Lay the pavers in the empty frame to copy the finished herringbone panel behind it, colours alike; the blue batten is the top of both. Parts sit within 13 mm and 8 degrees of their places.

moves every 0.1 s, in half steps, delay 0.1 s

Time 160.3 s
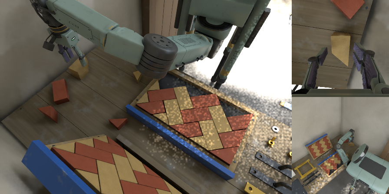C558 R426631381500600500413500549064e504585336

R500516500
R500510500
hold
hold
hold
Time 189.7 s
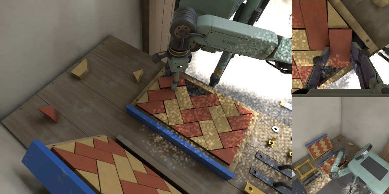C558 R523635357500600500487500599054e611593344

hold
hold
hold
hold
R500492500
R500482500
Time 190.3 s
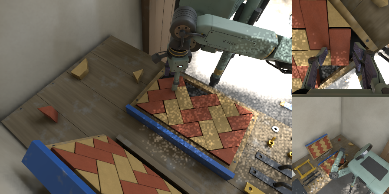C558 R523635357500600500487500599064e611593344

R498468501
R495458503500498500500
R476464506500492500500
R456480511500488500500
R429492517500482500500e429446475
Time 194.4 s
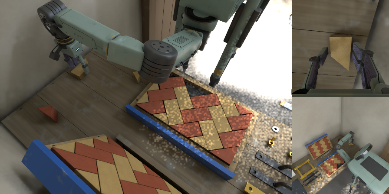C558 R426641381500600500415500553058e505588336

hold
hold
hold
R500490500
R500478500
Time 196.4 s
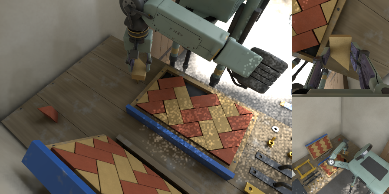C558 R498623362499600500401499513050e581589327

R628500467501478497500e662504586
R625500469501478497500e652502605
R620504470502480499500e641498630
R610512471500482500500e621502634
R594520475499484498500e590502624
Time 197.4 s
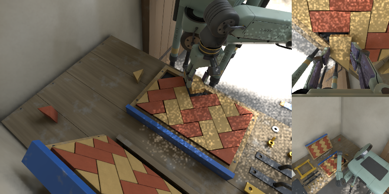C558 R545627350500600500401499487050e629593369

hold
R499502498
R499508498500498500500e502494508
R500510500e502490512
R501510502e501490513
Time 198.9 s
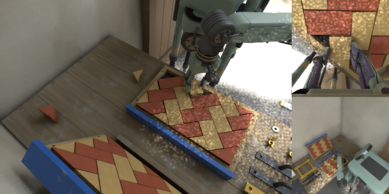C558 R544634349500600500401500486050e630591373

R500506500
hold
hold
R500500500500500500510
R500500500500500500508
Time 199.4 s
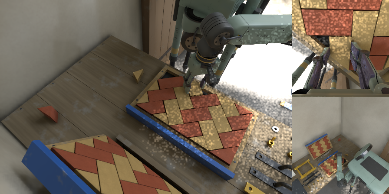C558 R544636349500600500401500486051e630592373

hold
hold
hold
R500492500
R498482501
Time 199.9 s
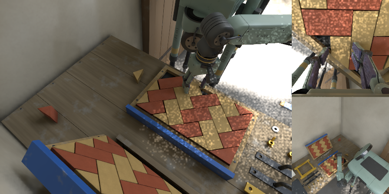C558 R544635349500600500401500486058e630592373

R491470500
R480456497500496500500
R457460492500492500500e463458463
R430476489502486499500e444474419
R403492483502482499500e421486386
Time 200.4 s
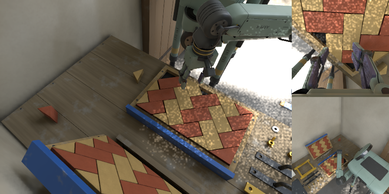C558 R537626348500600500402500482058e626585369

R388498480500480500500e398498374
R376498480498478501500e383498380
R372500480498476501500e377486406
R369502479501476502500e373486424
R372500480499476503500e372504431
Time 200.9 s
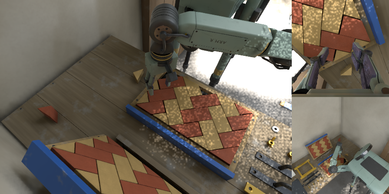C558 R506626343501600500407501462058e597582339

R371500478499476503500e370504444
R371502478499476503500e369512454
R369502479498474501500e369512466
R371502478498476501500e375502485
R371500478499476503500e381492500
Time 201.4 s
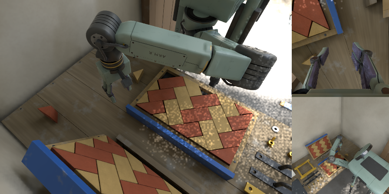C558 R468626337501600500419501441058e555583325

R370500476499476503500e380494510
R370502476498476501500e379500517
R370502476498476501500
R374502476497476504500
R373502477497476504500
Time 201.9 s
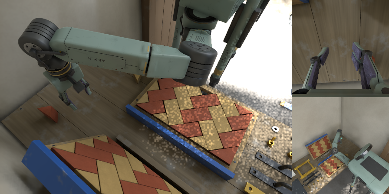C558 R433626331501600501434501424058e521583330

R383502478499478503500
R402502481498482501500
R429502484497486502500
R455502489497492502500
R479502491499496503500
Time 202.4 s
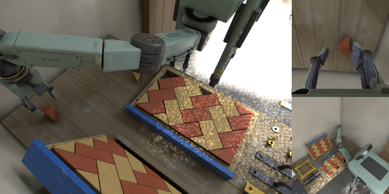C558 R411626328501600500446501416058e498587343

hold
hold
hold
hold
hold
hold
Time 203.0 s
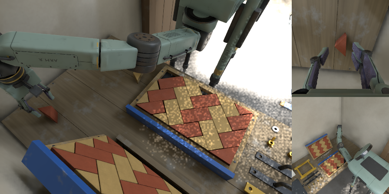C558 R409626327500600500447500415058e495588344

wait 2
R500510500500500500491
R498520501
R498528501
R499532503
R500526500
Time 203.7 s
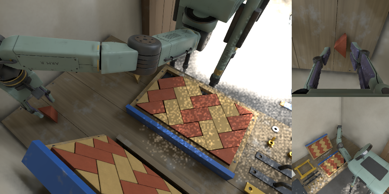C558 R409630327500600500447500415049e496590342

R500518500
R500508500
hold
hold
R500500500500500500477
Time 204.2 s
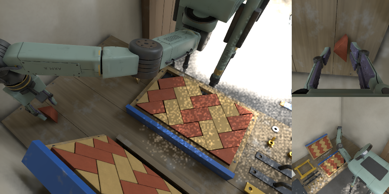C558 R409634327500600500447500415049e496591342

hold
hold
hold
hold
hold
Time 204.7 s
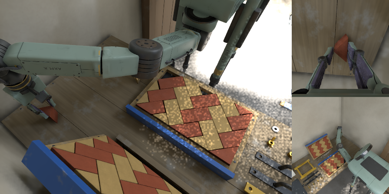C558 R409634327500600500447500415034e496591341

R500498500
R500488500
R503476501500502500500
R513460502500508500500
R527450503500516500500
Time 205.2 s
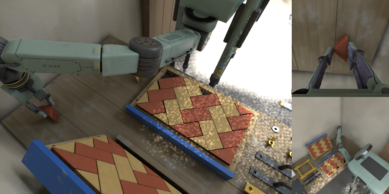C558 R410629327500600500445500417034e497588342

R550458504500532500500
R576472508500548500500
R601488513500564500500
R618494514502574499500
R625498515502578499500e620504449
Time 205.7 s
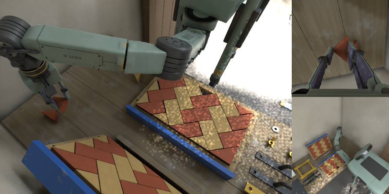C558 R432622330499600499413499451034e520582331

R628500516501580497500e618514457
R630502515501582497500
R628500516501582497500
R625500515502580499500
R626500517502582499500
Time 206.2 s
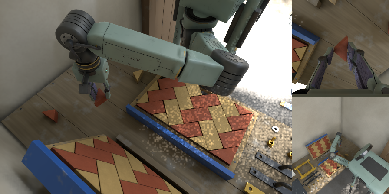C558 R462622334499600499401499516034e546586323

R628500516501582497500e614518503
R630500515501582497500e625498522
R630498515501582497500e631492537
R628500516502582499500e629498547
R628500516502582499500e630498560
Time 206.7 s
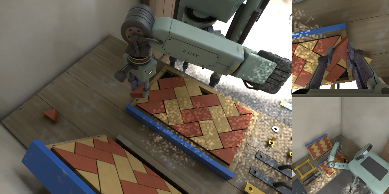C558 R500623338499600499446500584034e586590329

R625500515501580497500e622506567
R625500515501580497500e618508581
R623500516502580499500e615510596
R626502517502582499500e613512613
R623506516500578500500e603524619
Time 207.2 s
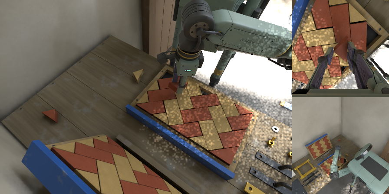C558 R534623343499600500517500599034e618592353

R608514513499568498500e581524613
R588520510501556497500e561518601
R564518508501542497500e540508581
R537514505500526500500e522500556
R517508502500512500500e510496531
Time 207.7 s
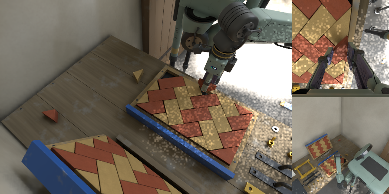C558 R554627345500600500559500581034e633597377

hold
hold
hold
R500502500
R500506500e501498506
R499510498e500494509
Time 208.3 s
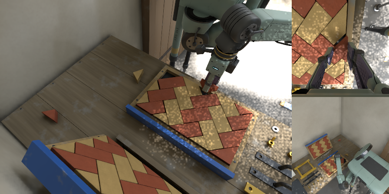C558 R555628345500600500560500580034e634596379

R497510499e500492509
R498510501e500494509
R500510500e501494511
R502512499e501492513
R499510498e500492509
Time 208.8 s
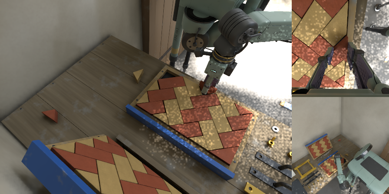C558 R555631345500600500560500580034e634594381

R499506498
R499506498
R500508500
R498510501
R500512500
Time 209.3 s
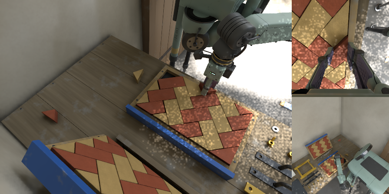C558 R555634345500600500560500580034e634595382

R500512500
R500508500
hold
hold
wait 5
R500500500500500500515
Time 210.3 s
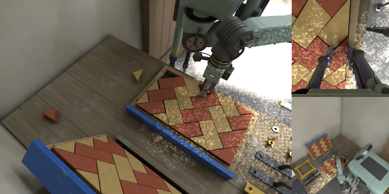C558 R554635345500600500560500580034e635596382

hold
hold
hold
hold
hold
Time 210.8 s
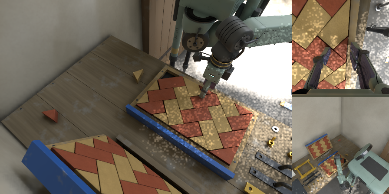C558 R554635345500600500560500580049e635596382

R500496500
R501486502
R494474501500504500500
R481460499500512500500
R462460498500528500500
R436474497500546500500e461476426
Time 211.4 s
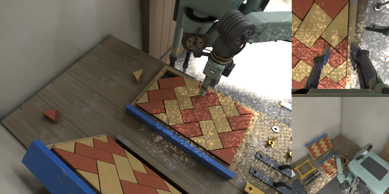C558 R553630345500600500563500577050e633593379

R409488498500564500500e441476398
R383496496500582500500e417482372
R383504496500584500500e405490374
R395512497500574500500e407498394
R415514499499560503500e422504422
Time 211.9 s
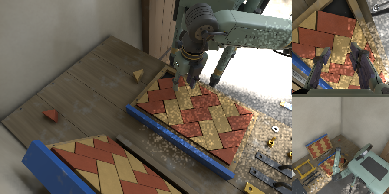C558 R525627344501600500598499520050e610587346

R443512500499540503500
R469508499499522503500
hold
R499500498500502500500
hold
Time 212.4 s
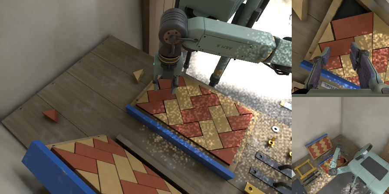C558 R514629344500600500600500493050e602588339

hold
B500500497
B499500485
B497500468
B496500453
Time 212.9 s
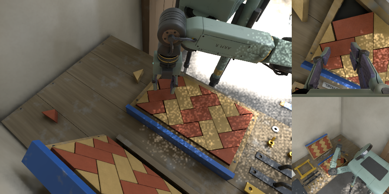C558 R513629345500600500600500491050e600588339

B495500441
B495500437
B495500440
B496500449
B497500463
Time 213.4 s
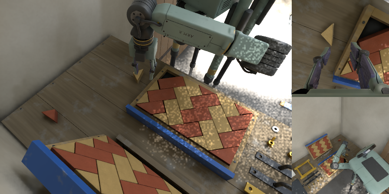C558 R493629367501600500595499469050e575588341

B499500479
hold
hold
hold
hold
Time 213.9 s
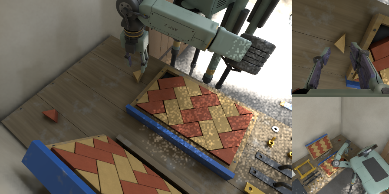C558 R489629372501600500593499464050e571588342

hold
R499510501500502500500
R496522504
R496534504500502500500
R497538503500502500500
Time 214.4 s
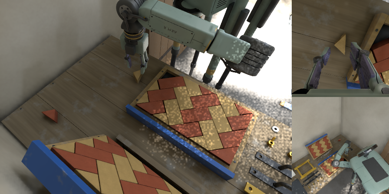C558 R488633373501600500593499463050e570590341

R499536501
R499532501
R500522500
R500514500
R500506500
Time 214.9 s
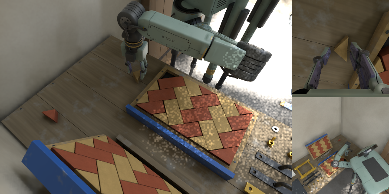C558 R488640373501600500593499462050e570593339

hold
hold
R500500500500500500477
hold
hold
hold
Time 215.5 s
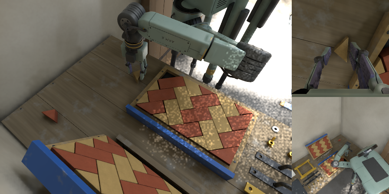C558 R488641373501600500593499462040e570594339

hold
hold
R500498500
R500488500
R500472500
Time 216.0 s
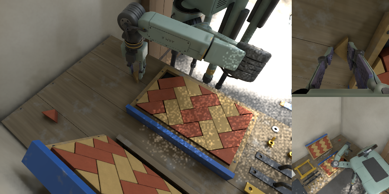C558 R488640373501600500593499462034e570593340

R504452498500492500500
R510438498500480500500e513460521
R517434497500460500500e525448532
R523442497501440499500e526466525
R528462494501420499500e533482523
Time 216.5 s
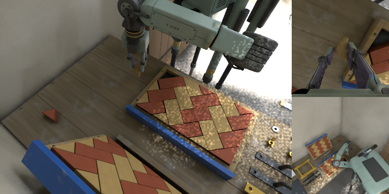C558 R490626372500600500599500483034e575584345

R532482492500408500500e537498519
R537496494500404500500e543504519
R538500492500400500500e544502523
R538500492501400499500e544500526
R537500494501402499500e544496532
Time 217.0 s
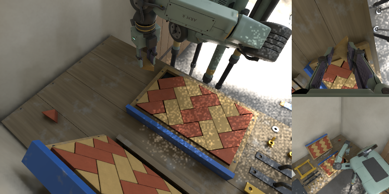C558 R500623370500600500576500565034e586584351

R537500494501400499500e544502529
R537500491500400500500e543500533
R538500492500398500500e543502533
R537500494501402499500e542498537
R537502494501402499500e540498539
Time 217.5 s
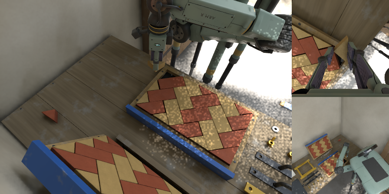C558 R510623369499600500494499600034e598584360

R535506492500402497500e539502535
R531514494499416499500e533506532
R525520494500430500500e530512526
R517518497500452500500e522508518
R511514497500470500500
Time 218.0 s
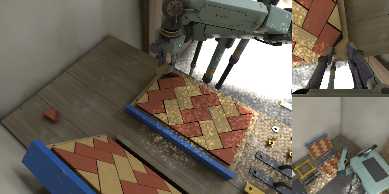C558 R518626367499600500426499567034e607586368

R506508500500486500500
hold
hold
R499498499
hold
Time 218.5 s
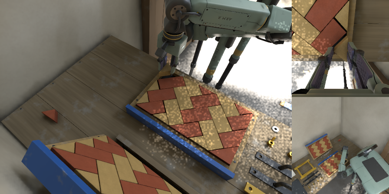C558 R519627367499600500420499560034e608586369

R500504500
R500510500
R500512500
R500510500
R500510500
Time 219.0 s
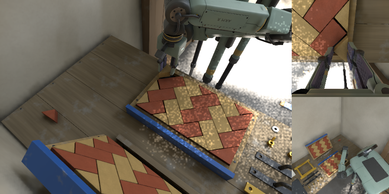C558 R519630367499600500420499560034e608587369

R500512500
R499510499
R500506497
R501506499
R500508500
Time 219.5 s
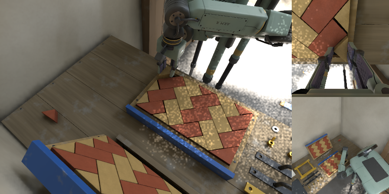C558 R519632366499600500420499560034e608588369

R500510500
R500512500
R500512500
R500508500
hold
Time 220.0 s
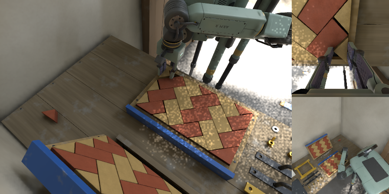C558 R519635366500600500420499560034e608589369

R500500500
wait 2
R500500500500502500515
hold
R500500500500500500500
hold
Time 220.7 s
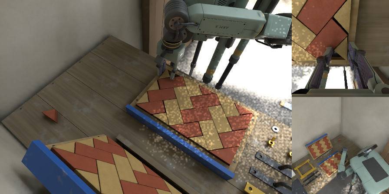C558 R519635366499600500420499561046e609589368

hold
hold
R500494500
R500484500
R499472499
R496460499500498500500
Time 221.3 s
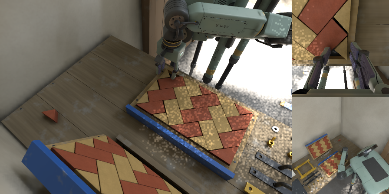C558 R519633366499600500420499560050e608588369

R483462495500492500500e476482485
R463476487500484500500e460488461
R436490477501472499500e435486440
R413496469501462499500e411494423
R392498463500454500500e391496417
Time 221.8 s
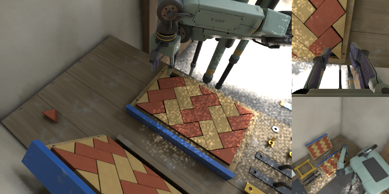C558 R509626362500600501412500547049e594584357

R382502459499450501500e382500423
R377502457499446501500e378506433
R375500457499444501500e379492453
R376500456499446501500e385482473
R375500454499446501500e381496474
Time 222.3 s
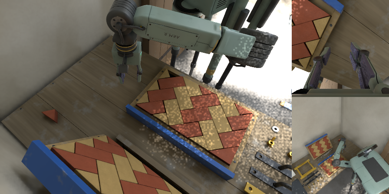C558 R477626351500600501400500501049e562582342

R376502456499446501500e381500483
R375502454499446501500e381496494
R376500456497446503500e377514495
R377500457499446501500e380520504
R375504454499446501500e374512518
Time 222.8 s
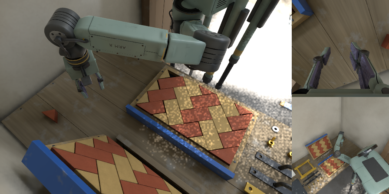C558 R443626340500600501412501452049e528584340

R379504456499448501500
R389506460497450503500
R400512465497456503500
R426514473496468502500
R452512481497480500500
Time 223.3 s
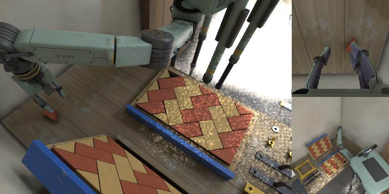C558 R414628329500600501441501419049e497588350

R474508486499488501500
hold
hold
R500500500
hold
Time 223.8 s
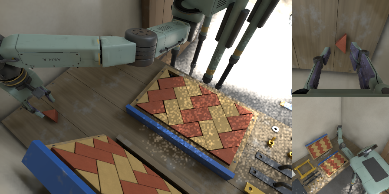C558 R409629327500600500448500415049e493589352

hold
R500510500
R500520500500502500500
R500532500
R500538500
